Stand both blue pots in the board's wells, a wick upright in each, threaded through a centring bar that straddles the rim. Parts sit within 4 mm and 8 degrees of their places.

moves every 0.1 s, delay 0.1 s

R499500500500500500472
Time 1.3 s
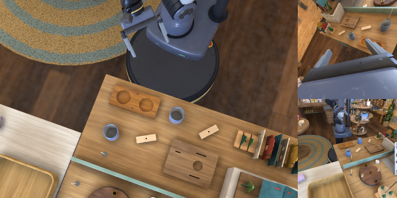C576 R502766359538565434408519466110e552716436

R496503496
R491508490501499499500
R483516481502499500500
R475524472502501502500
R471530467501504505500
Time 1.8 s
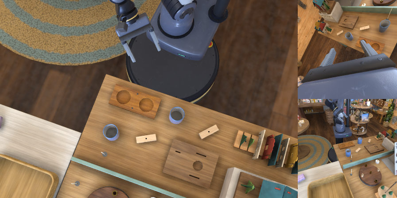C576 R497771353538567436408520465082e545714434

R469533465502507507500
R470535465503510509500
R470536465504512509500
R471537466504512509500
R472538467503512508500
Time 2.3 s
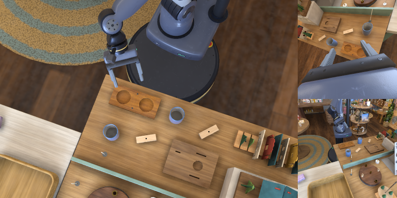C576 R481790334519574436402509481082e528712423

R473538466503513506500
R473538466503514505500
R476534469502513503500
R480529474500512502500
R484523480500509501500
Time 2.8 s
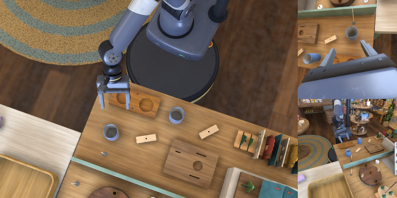C576 R466811314497578437400501505082e511716403

R490515487500506501500
R494507493499504501500
hold
hold
hold
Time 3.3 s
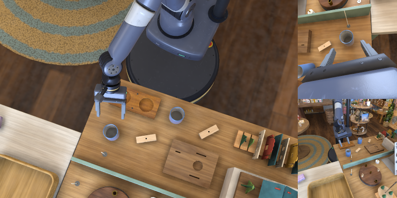C576 R464815311493578437401500511082e509718399

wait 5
R500499501
hold
R500499501
hold
hold
R500505495
R499512489
R498520483
R497525479
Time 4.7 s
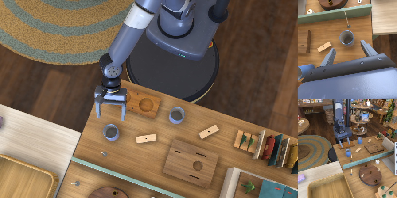C576 R463818307493578437401500511082e506720394

R497527478
R498526480500500500500
R498522483
R499518486
R499511492
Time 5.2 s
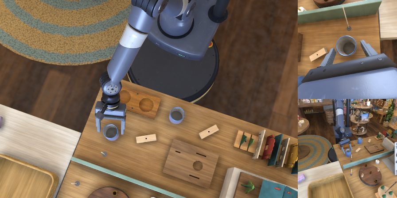C576 R462832296493578438401500511082e499728381

R499507495
hold
R500501500
hold
hold
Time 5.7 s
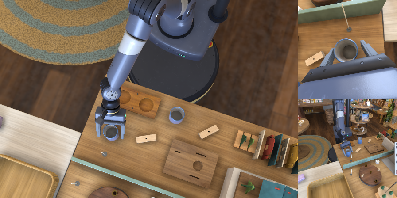C576 R462835294493578438401500511082e498730380

hold
R500499501500500500460
R500499501500500500460
R500499501500500500460
R500499501500500500460
R500499501500500500460
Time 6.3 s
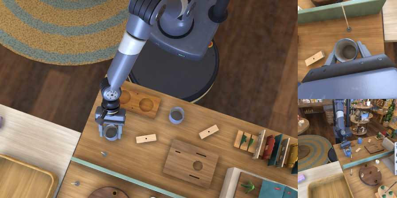C576 R462835294493578438401500511057e498729380

R500499501500500500490
R500499501500500500490
R501499500500500500490
hold
R500499501
hold
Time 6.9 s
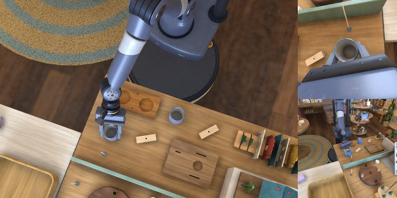C576 R462835294493578438401500511057e498730380

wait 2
R500491501
R501483504
R503478514
R505477525
R508478537
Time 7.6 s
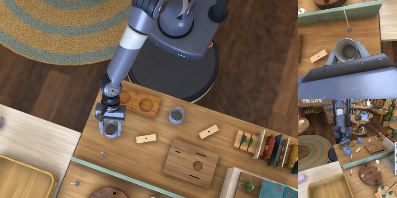C576 R462828298493578438401500511057e501726384

R510480546500499500500
R511485549
R511489550500499500500
R512493551
R512496551
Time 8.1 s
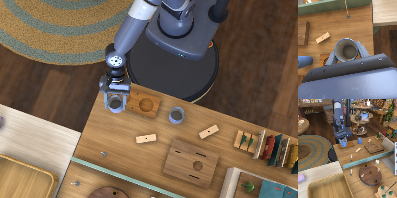C576 R468819325493578437401500510057e512715406

R512499550
R512501549
R511503543
R510505535
R507505524501501499500
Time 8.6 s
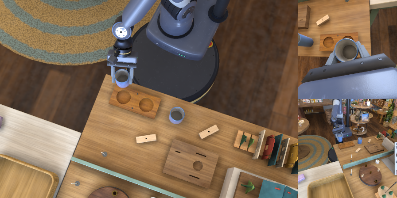C576 R474820349493578437401500510057e523712419

R504503515
R501501507
R500500503
hold
R500500500
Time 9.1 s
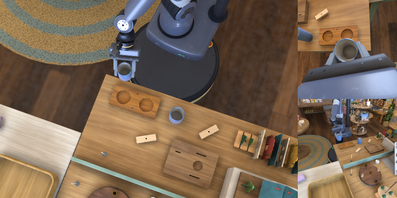C576 R475821353493578438401500511057e524712421

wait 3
R499500492
R497501483
R496503471
R495504464
R495507464
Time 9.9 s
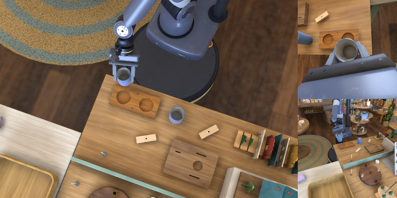C576 R474822344493578438401500511057e518713414

R496510470
R497513481499500501500
R498513491
R499512497
R500509499
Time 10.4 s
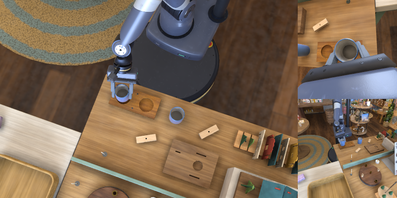C576 R473829332493578438401500511057e510716405

R500507501
R500506501
hold
hold
hold
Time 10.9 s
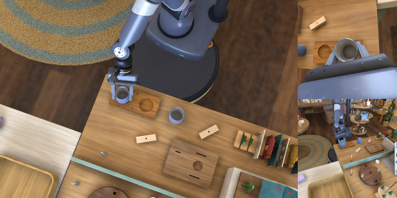C576 R472832332493578438401500511057e509717403

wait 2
R501501501
R502502501
R502502500500500499500
R501501500500500499519
hold
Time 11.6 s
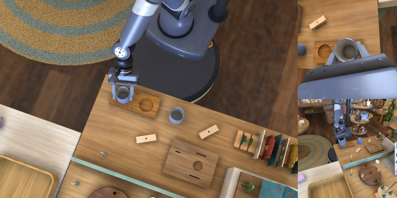C576 R473833332493578438401500511058e508717402

hold
hold
hold
hold
R500495502
R500488505
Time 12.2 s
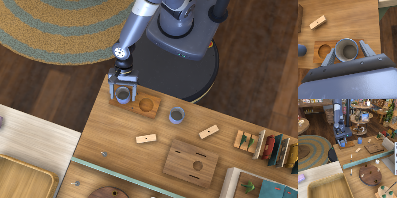C576 R473832332494578438401501511076e509717403

R501479508
R502473510
R505472508
R511473505499501501500
R525476498496501502500
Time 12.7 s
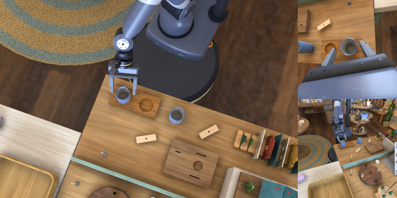C576 R476819336493577437401500512076e520713415

R537481493493502503506
R544490490493503502500
R545498490493505501500
R540504492495506500500
R533507495498507499500
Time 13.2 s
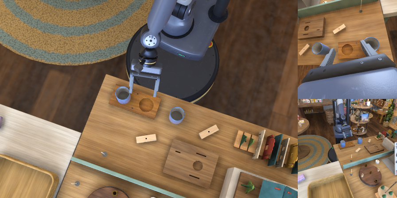C576 R498815332485569429402499519082e529712424

R530507496500507498500
R528505497500507499500
R527501496501507499500
R529498495502507498500
R532497494503508498500
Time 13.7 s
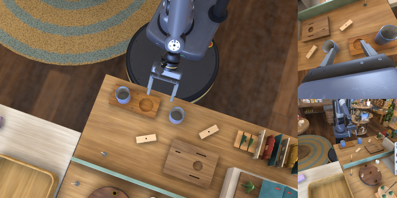C576 R513816330477571433406501533082e529712424

R535497493504508498500
R535497493505506498500
R532497493506505498500
R523498495505504499500
R515499497503503499500
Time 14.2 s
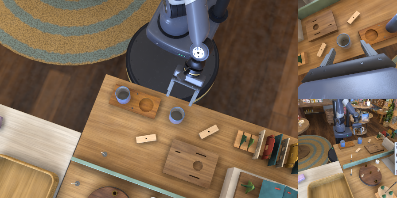C576 R530815326472577443410499544082e531712418

R507499499
hold
hold
hold
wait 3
R498506496
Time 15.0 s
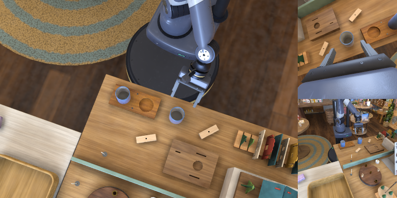C576 R532815326471578444411500545082e531712418

R495513492
R493521486
R491527482
R490529481
R490527483
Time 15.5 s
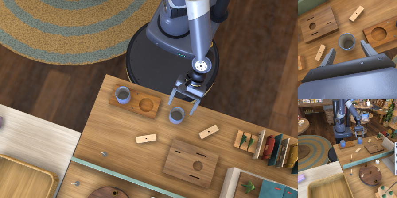C576 R529827318471578444411500545082e534715401

R492522486
R493517489
R495512492
R497507495
R498503498
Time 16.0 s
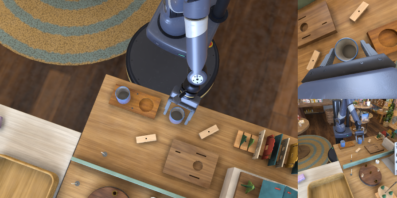C576 R526835312471578444411500545082e535719389

hold
hold
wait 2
R500499501500499500460
R500499501500499500460
R500500501500500499460
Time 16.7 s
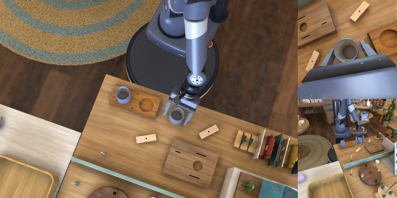C576 R526835312472578444410500544070e535719389

R499500501500500499460
R499499501500500500460
R499499500500500500490
R500499500500500500490
R500500501500500500490
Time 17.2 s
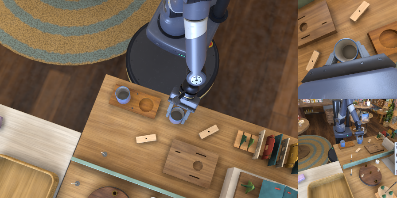C576 R526835312472578444410500544057e534719389

hold
hold
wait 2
R499495501
R499489501
R498483503499502500500
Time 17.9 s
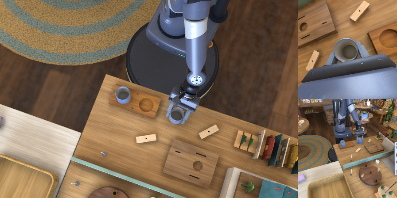C576 R526834312472578444410500544057e534718391

R495480507499504500500
R488480518500507500500
R482481530500511500500
R478485539500514500500
R476489542500515500500
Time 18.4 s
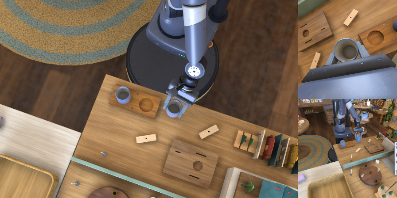C576 R520825321465578447417501556057e532714406

R477493538501514500500
R480496532501512500500
R486498523500508501500
R491499514500505501500
R495500506500503500500
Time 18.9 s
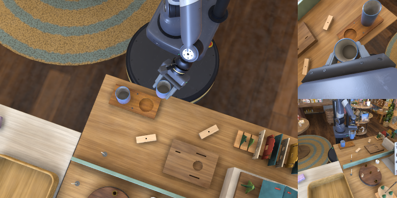C576 R510822338455578456430500571057e530712417

R498500502
hold
hold
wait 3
R493500495
R486501489
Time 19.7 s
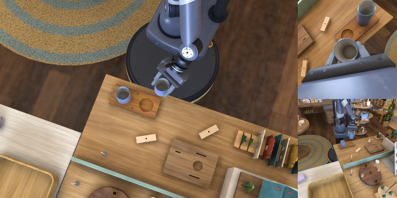C576 R509822338454578457431500573057e530712417

R478503482
R473504477
R473507478
R477510481
R486512488
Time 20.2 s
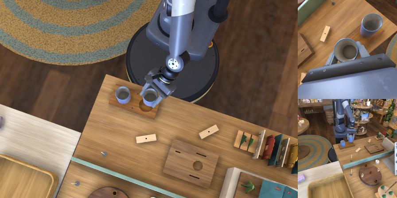C576 R496826327455578457431500573057e527714404

R492514494
R497512498
R499509500
R500506501
R500505501
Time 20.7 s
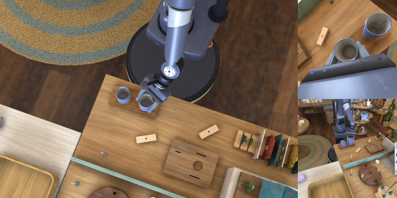C576 R494831325454578457431500573057e526716397

R500503501
hold
hold
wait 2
R500501500
R500502500501500500500
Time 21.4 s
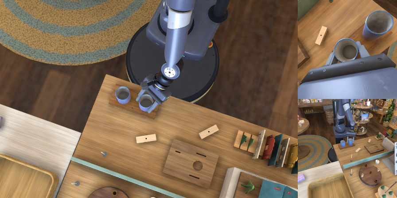C576 R494833325454578457431500573057e526717395

R500502500
R500501501500500500519
hold
hold
hold
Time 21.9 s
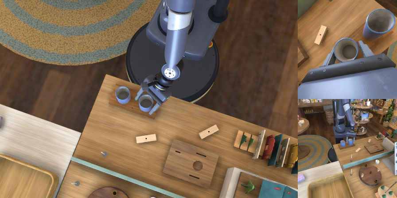C576 R494834325454578457431500573076e526717394

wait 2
R501494502
R503487503
R505478505
R506473506
R504475503499498501500
